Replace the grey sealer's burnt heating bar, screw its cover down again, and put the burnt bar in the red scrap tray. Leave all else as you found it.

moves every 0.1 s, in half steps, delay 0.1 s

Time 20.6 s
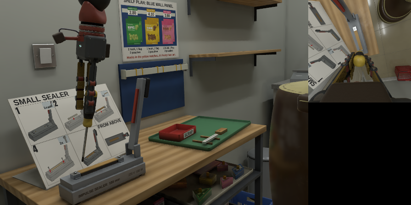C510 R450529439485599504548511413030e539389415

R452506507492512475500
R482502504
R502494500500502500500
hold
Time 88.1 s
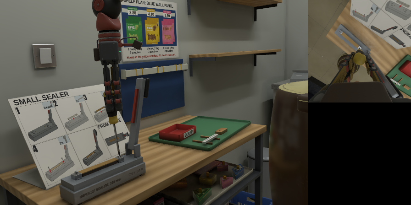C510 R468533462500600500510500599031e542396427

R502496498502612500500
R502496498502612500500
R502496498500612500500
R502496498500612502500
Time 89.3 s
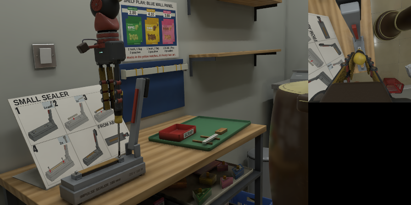C510 R467534462500600500563500422031e541397427

R506500497500412500500
R506500497498390500500
R506498497498386500500
R506498499498388500500
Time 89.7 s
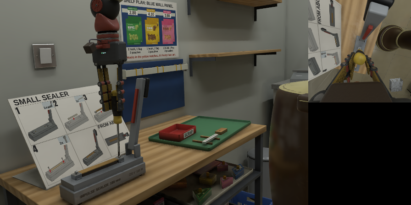C510 R467534462500600500593500463031e541397427

R506498499498388500500
R506498499498388500500
R506498499498386500500
R504498500498386500500
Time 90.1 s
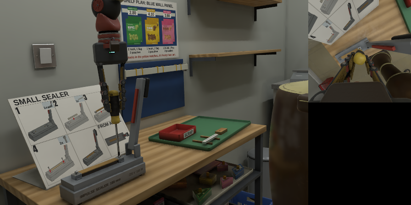C510 R468534462500600500590500544031e541396427

R504498500500388498500
R504498500500388498500
R504498500500386500500
R504498502498386500500
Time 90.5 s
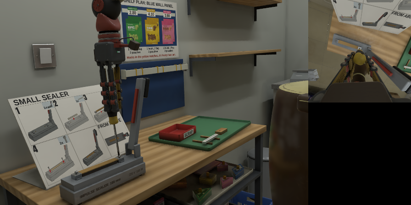C510 R468534462500600500528500596031e541396427

R504498502498388500500
R502498500500388498500
R502498500500386500500
R502498500500386500500
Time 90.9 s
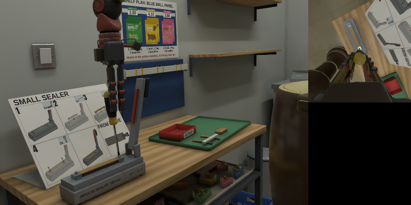C510 R468534462500600500448500585031e542397427

R502498500500388500500
R502498498500388500500
R502498498500386500500
R502498498500386500500
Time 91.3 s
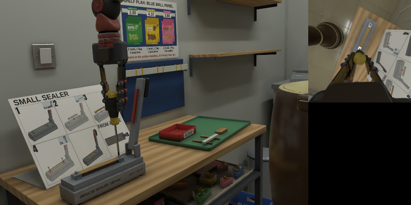C510 R468534463500600500402500519031e541397428

R502498498500388500500
R502498498500388500500
R502498498498394500500
R504498500500432500500
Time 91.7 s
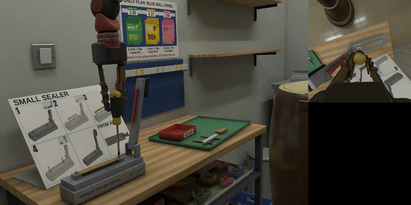C510 R467534462500600500420500440031e541397427

hold
hold
hold
R504494500
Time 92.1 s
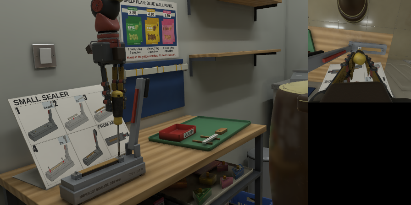C510 R467534462500600500441500419031e541397427

R504492500500508500500
R504490500502546500500
R504492500502588498500
R504494500502610498500
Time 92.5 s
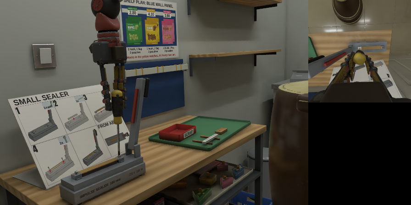C510 R467533462500600500425500434031e541397427

R504496500502612500500
R504496498502612500500
R506496497502612500500
R504496498502612500500
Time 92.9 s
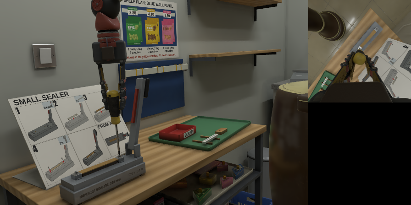C510 R468533462500600500401500511031e541396427

R504496498502612500500
R504496498500614500500
R504496498500614500500
R504494498500612500500
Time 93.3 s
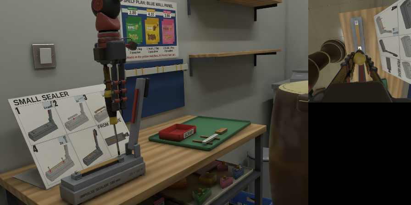C510 R468533462500600500442500581031e542396427

R504494498502612498500
R504496498502612498500
R502496498502614500500
R502496498502614500500
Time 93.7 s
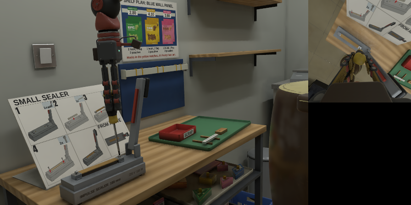C510 R468533462501600500520500598031e541396427

R504496498502612500500
R502496498502612500500
R502496498502612500500
R502496498500612500500
